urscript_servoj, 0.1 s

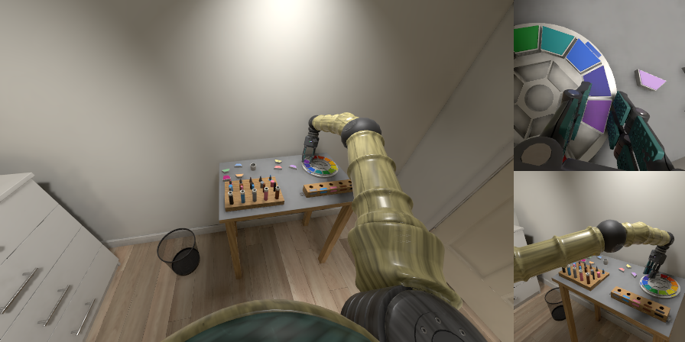R joints 103 45 26 37 -28 -89 22, 801 -718 43, -25 28 -93, 73 68 1, 34. Torso joints 606. Camera 128 -39 667, 71 -34 -62, -43 -90 0
servoj([1.7896, 0.7799, 0.4520, 0.6399, -0.4946, -1.5572, 0.3754])
rq_move(178)
set_torso([0.606])

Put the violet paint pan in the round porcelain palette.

rq_move(155)
